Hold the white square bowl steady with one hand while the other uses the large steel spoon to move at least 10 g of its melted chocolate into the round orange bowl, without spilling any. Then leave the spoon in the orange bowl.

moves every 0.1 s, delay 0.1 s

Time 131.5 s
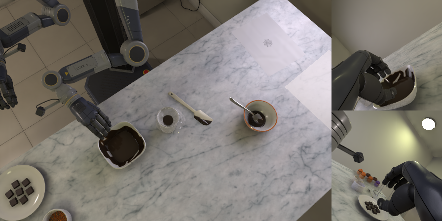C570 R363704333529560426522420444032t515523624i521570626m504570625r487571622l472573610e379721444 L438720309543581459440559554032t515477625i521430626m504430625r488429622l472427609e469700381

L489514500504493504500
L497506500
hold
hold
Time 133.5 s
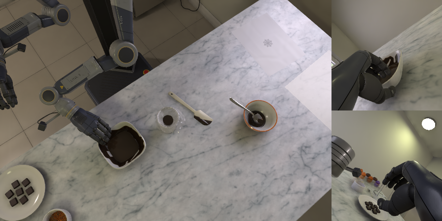C570 R363704333529560426522420444032t515523624i521570626m504570625r487571622l472573610e379721444 L436735307542586470430551550026t515473624i521433625m504431625r488432622l472430609e459700381

Lt500496500i500505500m500505500r500505500l500505500
Li500505500m500505500r500505500l500505500
Lt500497500i500505500m500505500r500505500l500505500
Lt500497500i500506500m500505500r500505500l501505500
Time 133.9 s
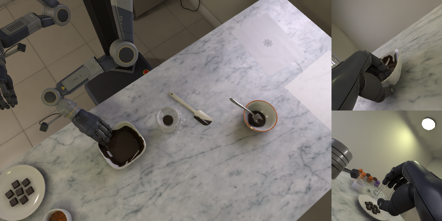C570 R363704333529560426522420444032t515523624i521570626m504570625r487571622l472573610e379721444 L436736306542586470430551550017t515469624i521438626m504436625r488437622l472435609e459700381

Lt500497500i500505500m500505500r500505500l501505500
Lt499497500i500506500m500505500r500506500l500505500
Lt499496500i500501500m500505500r500506500l500505500
Lt500496500m500505500r500506500l500505500
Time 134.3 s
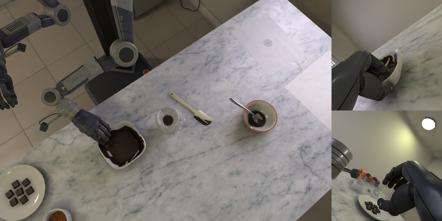C570 R363704333529560426522420444032t515523624i521570626m504570625r487571622l472573610e379721444 L436736306542586470430551550009t515466624i521442626m504442625r488443622l473440609e459700381

Lt500496500m500505500l500505500
Lt501496499i500505499m500501499r500502499l500501500
Lt501486495i500510497m500502498r500504498l501502499
Lt503476489i499515494m500505496r501505498l501503499
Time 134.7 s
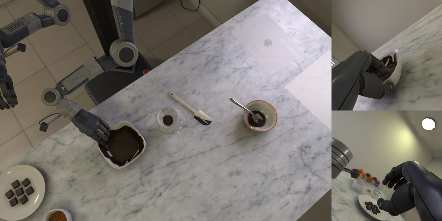C570 R363704333529560426522420444032t515523624i521570626m504570625r487571622l472573610e379721444 L436736306542586470430551550004t515464624i521443626m504447625r487447622l472444610e459700381

Lt503474488i499516493m500506497r501505498l501503499
Lt502474488i499516493
hold
hold
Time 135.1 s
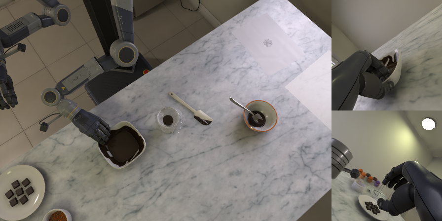C570 R363704333529560426522420444032t515523624i521570626m504570625r487571622l472573610e379721444 L436736306542586470430551550001t516462624i520445625m504448624r488447622l472444609e459700381

Ll500502499
hold
L502499500
L504499498
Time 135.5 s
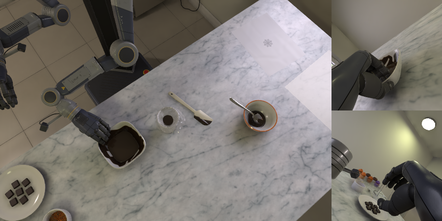C570 R363704333529560426522420444032t515523624i521570626m504570625r487571622l472573610e379721444 L436736306542586470430551550001t516462624i520445625m504448624r488447622l472444609e459700381

L508500496e503496496
L513500493
L519500490
L523500487
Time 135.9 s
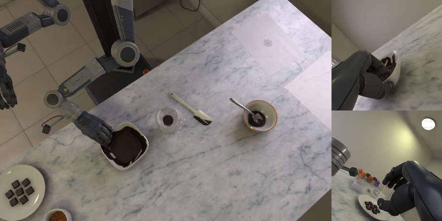C570 R363704333529560426522420444032t515523624i521570626m504570625r487571622l472573610e379721444 L440736303542586470430551550000t516462624i520444625m504449624r488449621l473446609e461699380

R501499501 L527499485500499500500t500475488i500516493r500502499
L529499483
L531500483500499500500
L532500483499499500500
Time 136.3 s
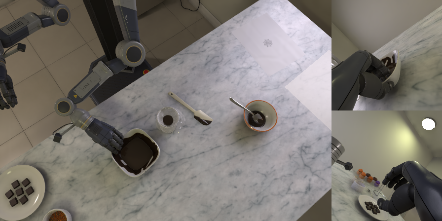C570 R363704333529560426522420444032t515523624i521570626m504570625r487571622l472573610e379721444 L451736296542586471429551549001t517462624i521444625m504449624r488449621l473446609e465698380

L533500485499498500500
L533500486500497500500
L533499487500496500500
L534499488500496500500t499475489l501501500e507491493
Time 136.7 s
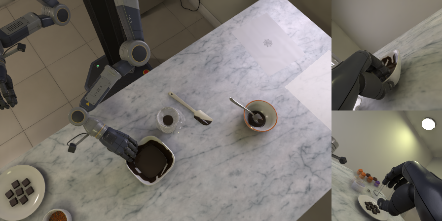C570 R363704333529560426522420444032t515523624i521570626m504570625r487571622l472573610e379721444 L463736290544586472428551546001t517462624i522445625m504449624r488448621l473445609e470697379

L535500489500495500500e507490493
L535500491499495500500
L534500494499495500500
L536500495500495500500
